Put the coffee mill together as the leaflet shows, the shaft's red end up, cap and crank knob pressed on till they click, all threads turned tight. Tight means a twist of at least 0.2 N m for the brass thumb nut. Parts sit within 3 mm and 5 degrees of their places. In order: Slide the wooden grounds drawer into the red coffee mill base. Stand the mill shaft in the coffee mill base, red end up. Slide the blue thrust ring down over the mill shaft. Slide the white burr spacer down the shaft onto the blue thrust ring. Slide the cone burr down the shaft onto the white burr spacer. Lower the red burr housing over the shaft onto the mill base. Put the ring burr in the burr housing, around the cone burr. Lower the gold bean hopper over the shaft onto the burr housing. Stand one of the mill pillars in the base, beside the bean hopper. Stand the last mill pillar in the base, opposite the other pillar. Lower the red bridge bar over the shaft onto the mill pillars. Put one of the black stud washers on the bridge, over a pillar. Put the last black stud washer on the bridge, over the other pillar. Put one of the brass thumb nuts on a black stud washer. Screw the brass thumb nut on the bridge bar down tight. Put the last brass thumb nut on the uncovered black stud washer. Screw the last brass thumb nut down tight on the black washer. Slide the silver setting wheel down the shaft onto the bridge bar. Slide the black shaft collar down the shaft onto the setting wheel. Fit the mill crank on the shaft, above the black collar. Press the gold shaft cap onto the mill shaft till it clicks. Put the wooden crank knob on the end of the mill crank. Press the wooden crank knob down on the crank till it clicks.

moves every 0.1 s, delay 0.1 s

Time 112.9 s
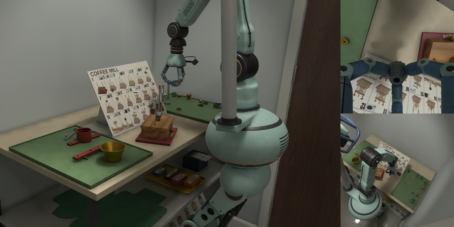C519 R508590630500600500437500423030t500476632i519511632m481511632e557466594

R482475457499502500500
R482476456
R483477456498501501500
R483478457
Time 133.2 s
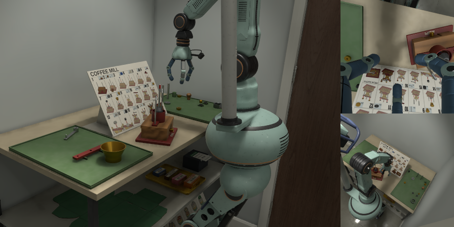C519 R518584627499600498417498444066t500459647i535521647m465521647e568465585

R530514541502512499500
R530514540502511499500
R529514540501511499500
R529515540501512499500
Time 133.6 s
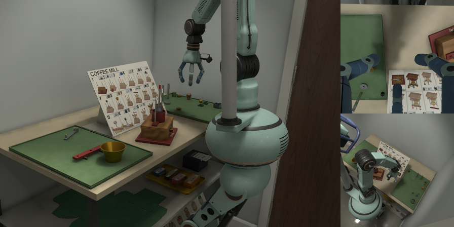C519 R531590645499600499409498460066t500459647i535521647m464521647e561466593

R529515540501512499500
R530516540501512499500
R529516541501512499500
R529516541501511499500
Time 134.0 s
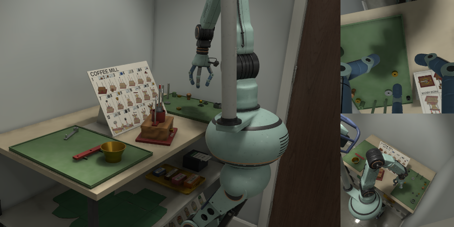C519 R544597662499600499403499477066t500459647i535521647m464521647e557469608

R529516540501511499500
R529517540502512499500
R528517540502512499500
R529518540501512499500
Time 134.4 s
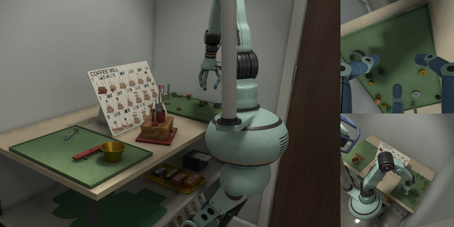C519 R557604680499600500400499494066t500459647i535521647m464521647e559475624

R528519539501511499500
R528521539501509500500
R526522537501507500500
R522522531501505499500
